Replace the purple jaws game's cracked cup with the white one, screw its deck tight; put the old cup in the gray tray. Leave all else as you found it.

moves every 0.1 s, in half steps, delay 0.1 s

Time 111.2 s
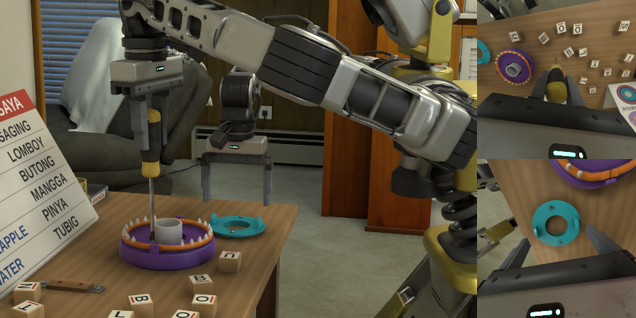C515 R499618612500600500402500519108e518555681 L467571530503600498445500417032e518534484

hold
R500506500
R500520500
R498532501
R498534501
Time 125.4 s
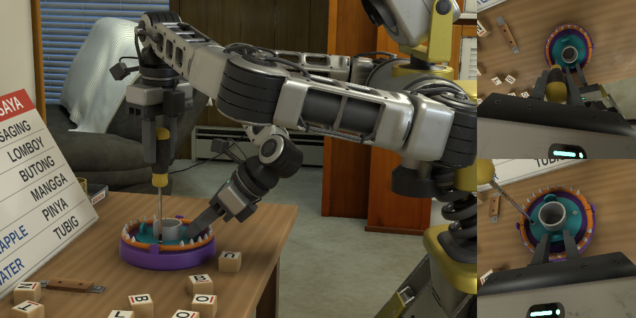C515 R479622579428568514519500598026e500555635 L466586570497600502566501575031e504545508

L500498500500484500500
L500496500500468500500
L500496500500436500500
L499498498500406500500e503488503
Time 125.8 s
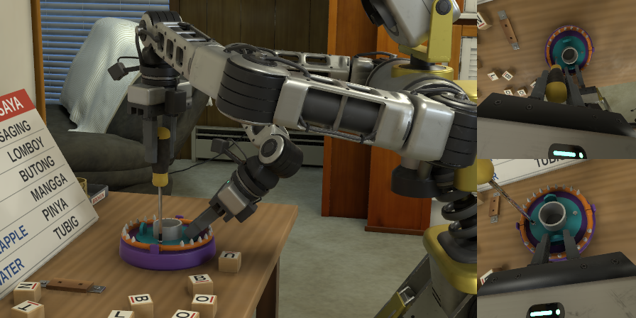C515 R479622579428568514519500598026e500555635 L466586570496600502551501586031e504545508

L499498498500394500500
L500498500500392500500
L500500500500392500500e502488509
L500500500500392500500
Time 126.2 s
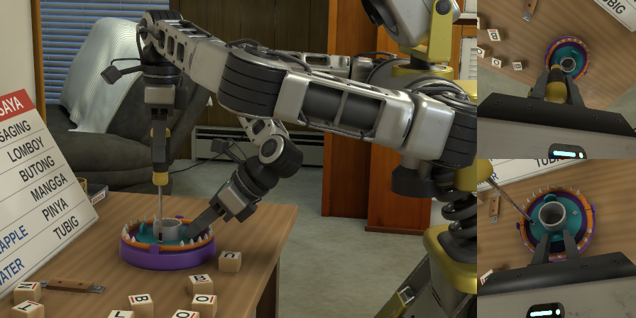C515 R479622579428568514519500598026e500556635 L466586570496600499474500597031e505542510

L500498500500390500500
L500498500500390500500e502488509
L500500500500392500500
L502500499500392500500
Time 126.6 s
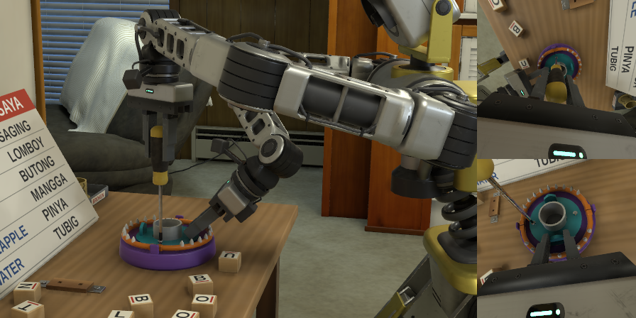C515 R479622579428568514519500598026e500556635 L466585570498600496411500546031e505540512

L502500499500392500500e503490503
L500500500500390500500
L500500500500390500500e504488502
L500500500500392500500
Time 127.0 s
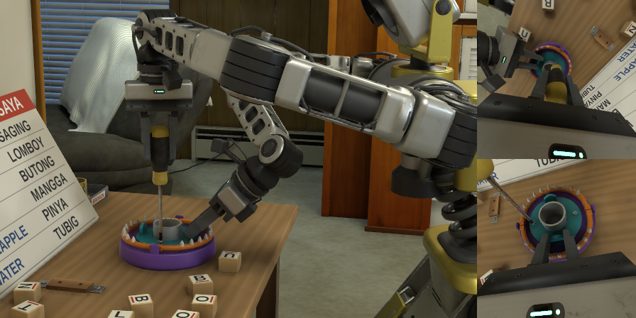C515 R479622579428568514519500598026e500555635 L466586570502600497411500455031e506538512

L500500500500392500500
L500500500500390500500e504490499
L500500500500390500500
L500500500500392500500e505488496
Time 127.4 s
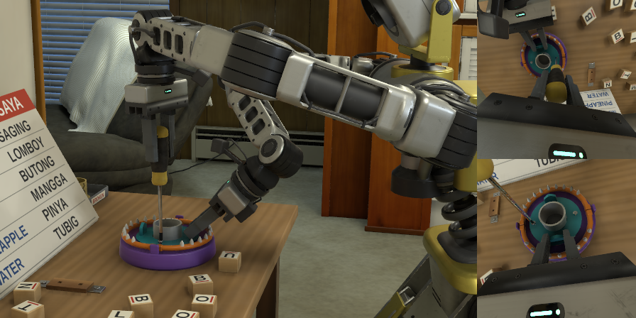C515 R479622579428568514519500598026e500556635 L466586570503600499463500407031e506536512

L500500500502392499500
L500500500500390500500e507482496
L500500500500390500500
L498500501500398500500
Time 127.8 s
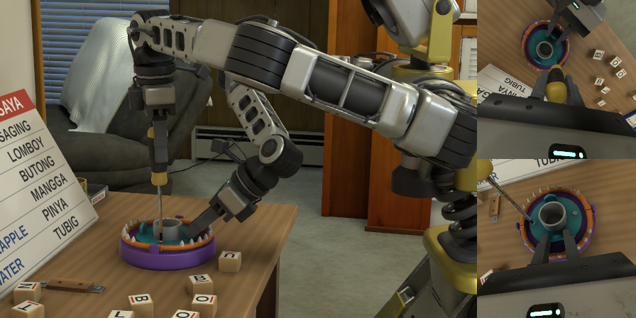C515 R479622579428568514519501598026e500556635 L467586570503600502544500410031e508533511

L498504501500424500500
L500506500500462500500
L502506499500528500500e500502497
L500504500500588500500
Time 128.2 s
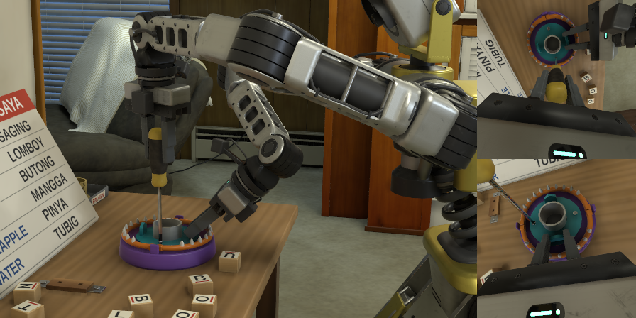C515 R479622579428568514519500598026e500556635 L466586570502600503577501436031e508532510

L500504500499612498500e492516506
L500504500499618498500
L500504500500618497500
L500504500500618497500e495514507
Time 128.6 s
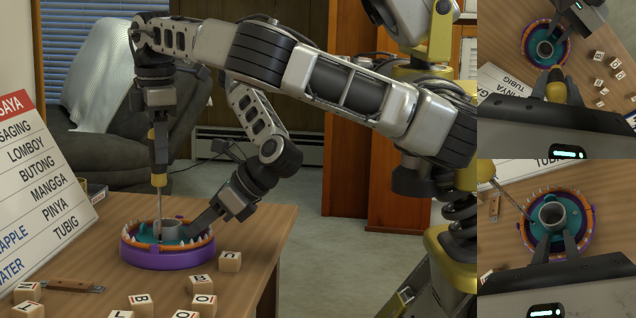C515 R479622579428568514519500598026e500555635 L466586570503600500494500400031e506536512

L502504499500618500500
L502504499500618500500
L500504500500618497500e496512501
L500504500500618497500
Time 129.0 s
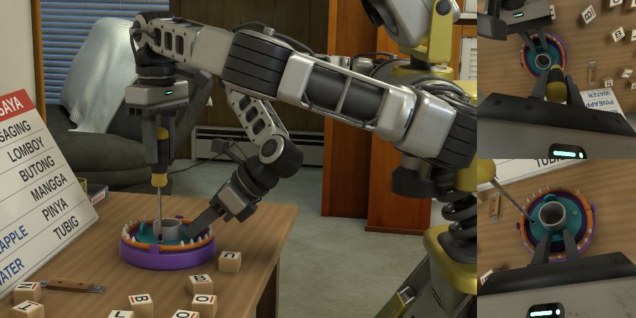C515 R479622579428568514519500598026e500555635 L466586570502600498426500433031e506538512

L500504500499618498500
L500504500499618498500e499510496
L500504500500618497500
L500504500499618498500
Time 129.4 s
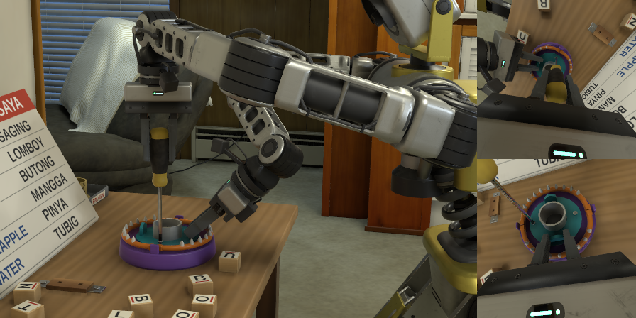C515 R479622579428568514519500598026e500556635 L466586570499600496401500515031e505540511

L500504500499618498500e499510493
L500504500500616497500
L500504500500616497500
L502504499500618500500e498512488
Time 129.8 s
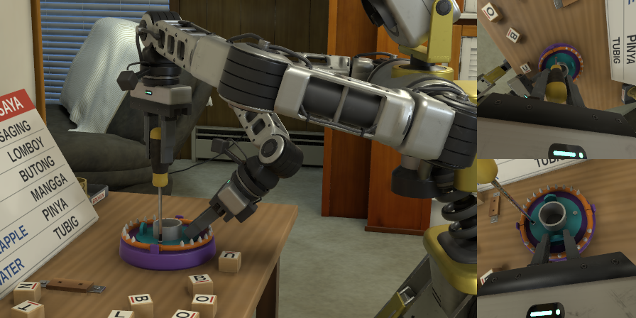C515 R479622579428568514519500598026e500556635 L466586570496600498459500591031e505543510

L502504499500618500500
L500504500499616498500e499510493
L500504500499616498500
L500504500500610497500
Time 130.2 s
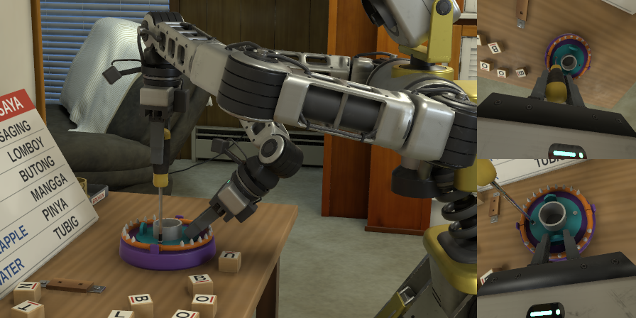C515 R479622579428568514519500598026e500555635 L466586570496600501544501590031e504545508

L499504498502568499500
L500504500500524500500
hold
hold
